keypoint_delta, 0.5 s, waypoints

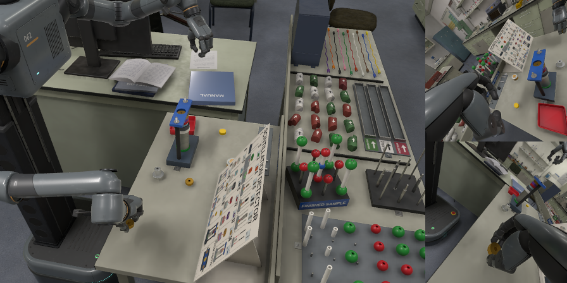R -236 891 653, 1 100 0, 20 0 98, 23, tips 17 27 124, 25 66 124, 6 66 125, -13 41 61. L -40 646 1243, 0 100 0, -63 1 77, 11, tips 17 -27 107, 26 -65 109, 6 -44 75, -13 -40 66. Base. Camera 958, 1 66 75, 100 -2 0

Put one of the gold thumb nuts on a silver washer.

R536429595507500516492500486t502511497i500495499m500495498r500501497 L500500501498501502504501495t500501500i500500500m500500499r500500500 B500500500
